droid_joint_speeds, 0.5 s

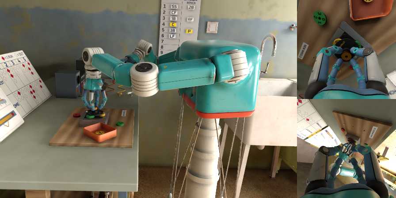R joints 35 61 -18 140 64 -66 -60, 427 -173 193, 57 59 -57, -67 74 8, 35, tips 0 -24 123, 24 0 123, 0 24 123, -24 0 123. L joints 80 21 -54 65 -108 101 133, 547 73 90, -1 0 -100, 19 98 0, 31, tips 0 22 123, 22 0 123, 0 -22 123, -22 0 123. Torso joints 378. Base. Camera 457 1114 431, -13 -95 -28, -99 12 5

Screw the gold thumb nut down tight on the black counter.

[0.00, 0.00, 0.00, 0.00, 0.00, 0.00, 0.00, 0.73, 0.000, 0.000, 0.000, 0.000, 0.000, 0.000, 0.000, 0.000, 0.000, 0.000, 0.000, 0.000, -0.03, -0.01, 0.06, 0.01, -0.05, 0.03, 0.85, 0.75, 0.000, 0.000, 0.000, 0.000, 0.000, 0.000, 0.000, 0.000, 0.000, 0.000, 0.000, 0.000, 0.000, 0.000, 0.000, 0.000]
